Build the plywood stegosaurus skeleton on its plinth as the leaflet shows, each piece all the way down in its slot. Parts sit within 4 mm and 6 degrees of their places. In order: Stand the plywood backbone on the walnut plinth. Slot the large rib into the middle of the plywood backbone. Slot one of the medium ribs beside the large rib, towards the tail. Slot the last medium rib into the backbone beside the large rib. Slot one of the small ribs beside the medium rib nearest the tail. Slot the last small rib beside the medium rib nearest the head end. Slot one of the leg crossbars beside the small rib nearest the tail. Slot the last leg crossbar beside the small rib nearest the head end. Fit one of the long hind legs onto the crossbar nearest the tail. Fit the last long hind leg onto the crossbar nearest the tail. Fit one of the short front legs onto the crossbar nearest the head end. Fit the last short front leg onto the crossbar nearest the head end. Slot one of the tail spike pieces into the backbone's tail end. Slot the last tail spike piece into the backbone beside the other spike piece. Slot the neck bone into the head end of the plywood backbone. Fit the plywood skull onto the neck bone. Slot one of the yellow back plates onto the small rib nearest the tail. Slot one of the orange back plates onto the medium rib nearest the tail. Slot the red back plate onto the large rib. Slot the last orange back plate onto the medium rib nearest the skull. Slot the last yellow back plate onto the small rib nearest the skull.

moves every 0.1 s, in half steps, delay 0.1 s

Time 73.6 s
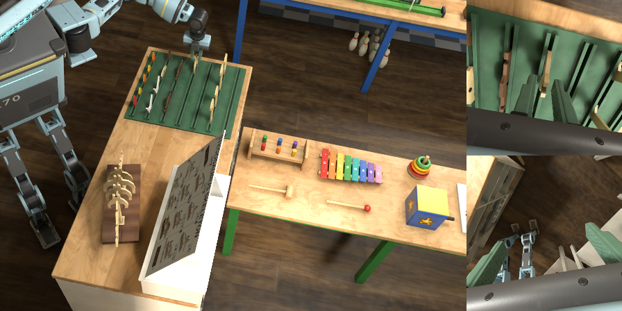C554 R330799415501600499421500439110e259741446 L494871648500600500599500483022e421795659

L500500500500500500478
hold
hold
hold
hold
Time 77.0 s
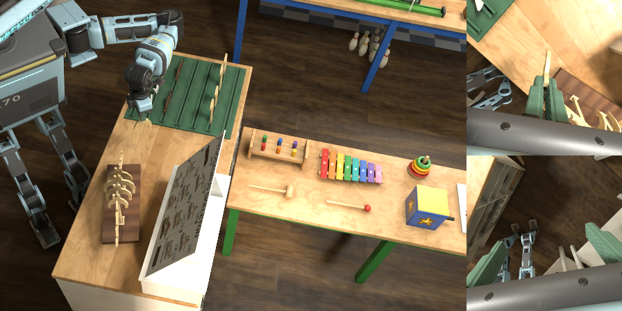C554 R330799415500600499421500439110e259741446 L447836524500600501540501408005e471790593

L463482401498522500500
L463482401500522500500e496484386
L463484403500522500500e489482393
L466490408498522500500
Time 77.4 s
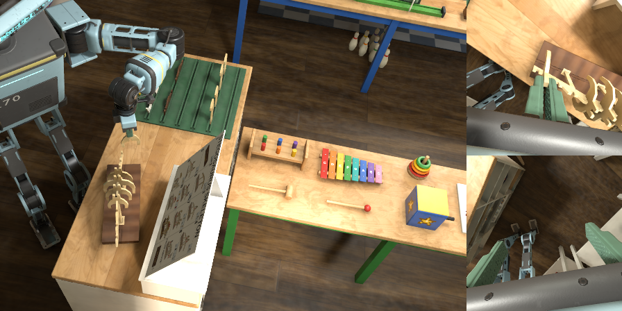C554 R330799415500600499421500439110e259741446 L439831502500600501524501403005e471787568

L472498423498518500500
L477504440498514500500
L488518464498510500500
L494528485
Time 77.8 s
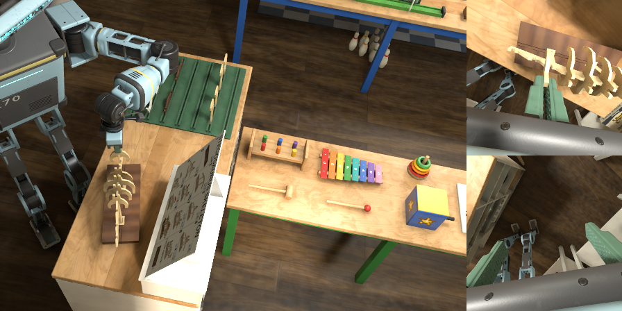C554 R330799415500600499421500439110e259741446 L433831487500600500511500401005e467788554

L499532496
L500530500500500500500
L500518500
hold
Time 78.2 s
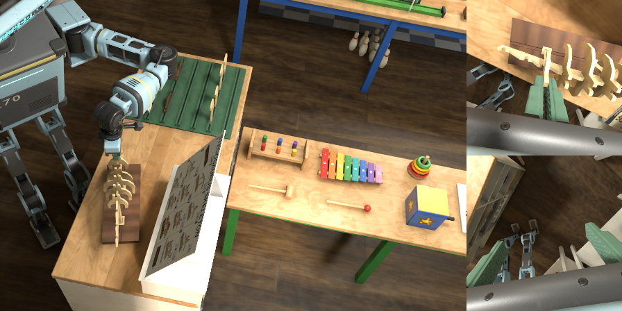C554 R330799415500600499421500439110e259741446 L433838486500600500510500401005e467791554

hold
hold
L504506503
L506510503
L504514501
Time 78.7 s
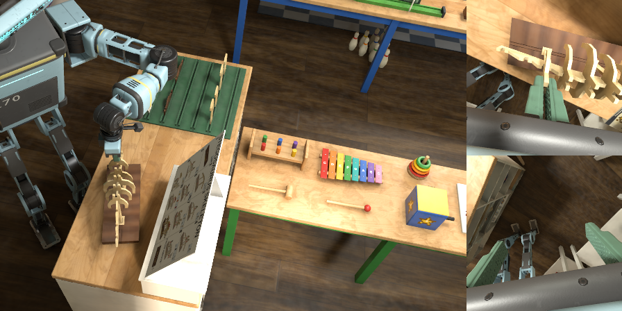C554 R330799415501600499421500439110e259741446 L434839486500600500510500401005e467792555

L502516500
L500522500
L500528500
L500530500
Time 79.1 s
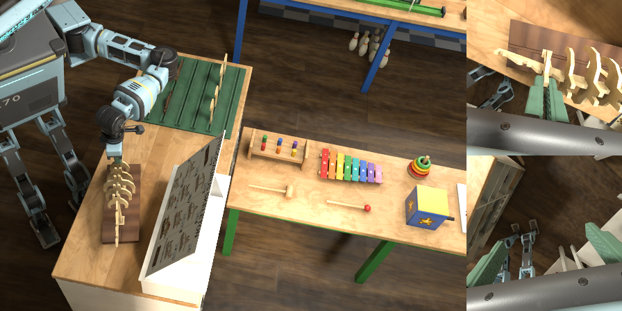C554 R330799415501600499421500439110e259741446 L434843486500600500510500401005e467794555

L500526500
L500516502
L500506500
hold
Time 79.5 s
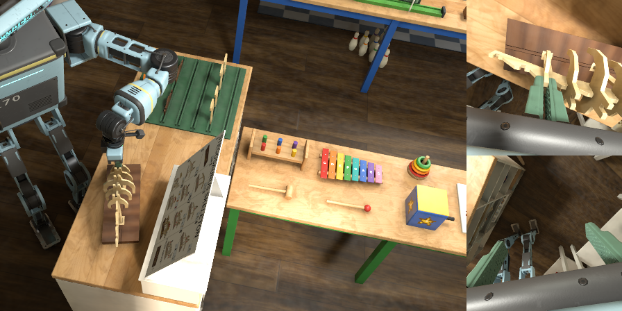C554 R330799415501600499421500439110e259741446 L434847486500600500510500401005e467796555

hold
L500504500500500500517
Le500494500
hold
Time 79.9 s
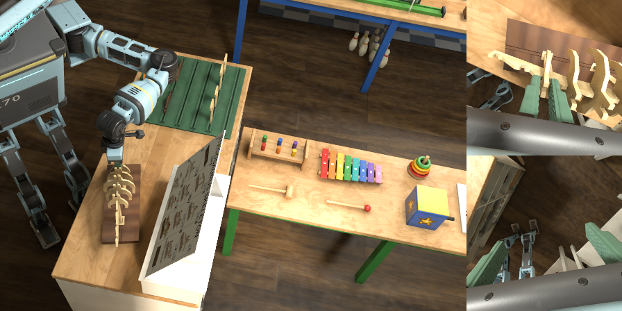C554 R330799415500600499421500439110e259741446 L434848486500600500510500401022e467796555

hold
L500490500
L500474500
L500456500
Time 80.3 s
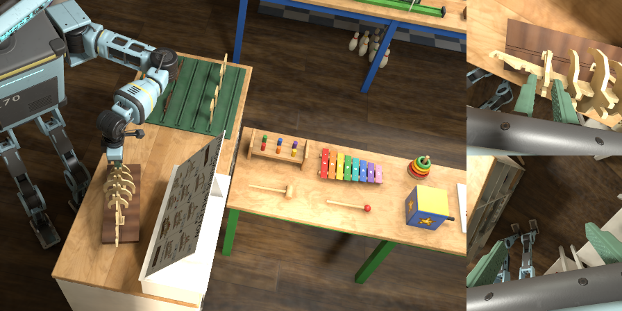C554 R330799415500600499421500439110e259741446 L434845486500600500510500401022e467794555

L500446500
L501452504500498500500
L506468515502494500500
L512490538502488500500
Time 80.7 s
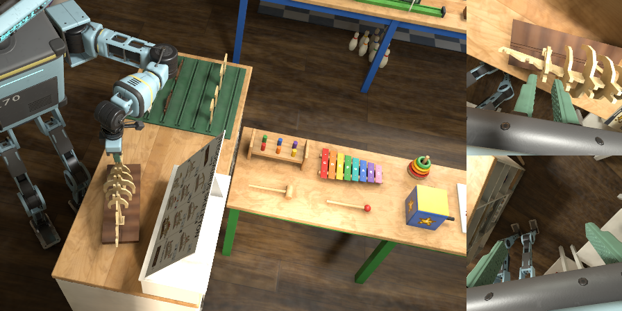C554 R330799415501600499421500439110e259741446 L434835487500600500512500401022e468790556

L522510566500478500500
L529524588500472500500
L531528596500468500500e516508604
L531528598500466500500e509506609
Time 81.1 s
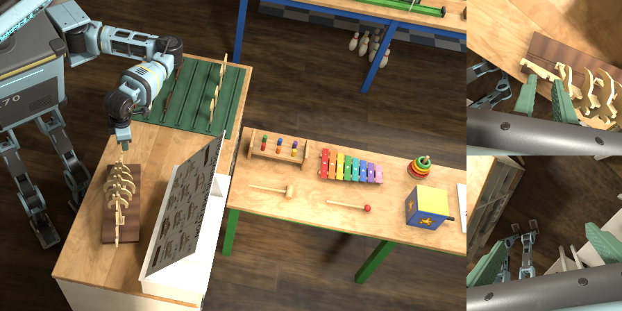C554 R330799415501600499421500439110e259741446 L440839505500600500532500405022e472792574

L529530600500466500500e501508611
L531532600502468500500
L533528598500468500500
L531528600500466500500
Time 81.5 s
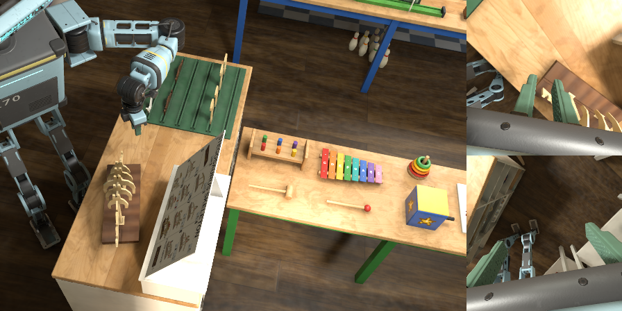C554 R330799415501600499421500439110e259741446 L447846526500600500555499416022e470794600

L529530600500466500500
L531530600502466502500
L531530598502466502500
L531530598500468500500
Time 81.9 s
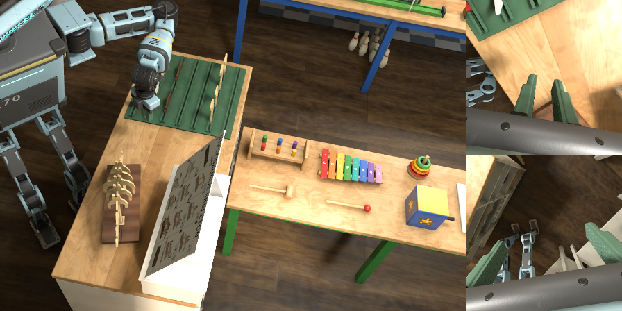C554 R330799415501600499421500439110e259741446 L454853549500600500575500433022e460793625

L531530598500468498500
L531528598500466500500
L531528598500466500500e425486575
L533530598502466500500e429490564
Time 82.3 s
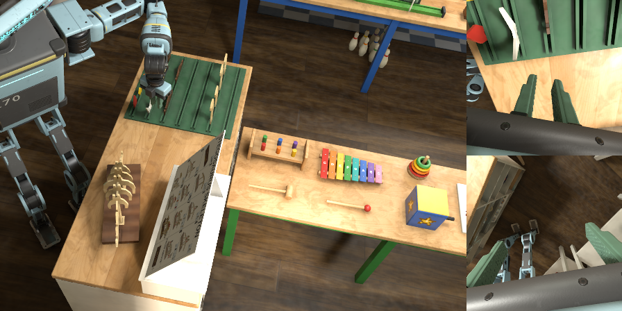C554 R330799415501600499421500439110e259741446 L461859570500600500589500454022e444790644

L531532598500466500500e431488552
L530532594500470500500e436486545
L525530585502472500500e451490531
L520528564502478500500
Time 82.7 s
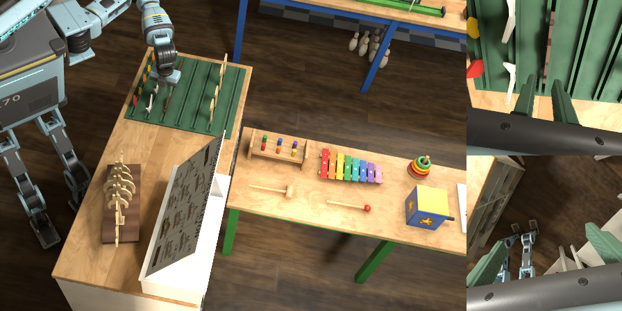C554 R330799415501600499421500439110e259741446 L467866591500600500597500477022e431787654

L514528541500486498500
L507530521
L503530509500498500500
L502522500
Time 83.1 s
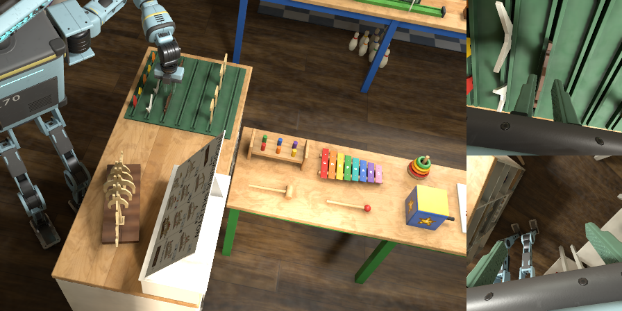C554 R330799415501600499421500439110e259741446 L469873597500600500599500483022e429787655

L500510498
L498502500
hold
hold
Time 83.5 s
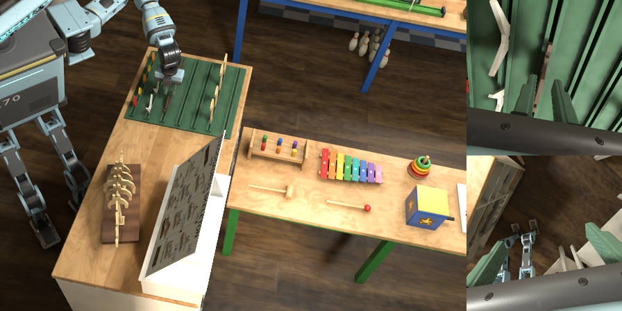C554 R330799415501600499421500439110e259741446 L469874597500600500599500483022e430787654

hold
L500512502
L498522502
L500530502
L500532500
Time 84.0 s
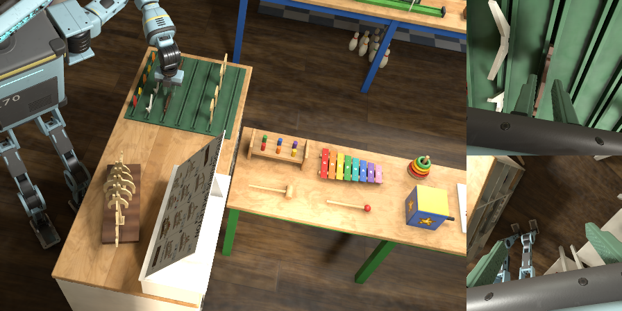C554 R330799415501600499421500439110e259741446 L469877597500600500599500483022e432787653

L500528500e509510495
L500522500
L500512500
hold
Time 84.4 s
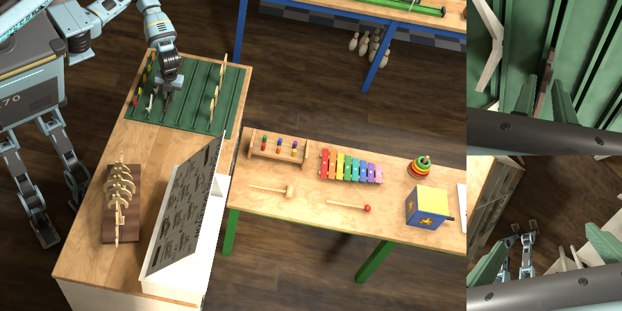C554 R330799415500600499421500439110e259741446 L469883597500600500599500483022e433788652

hold
L500500500500500500478
hold
hold
hold
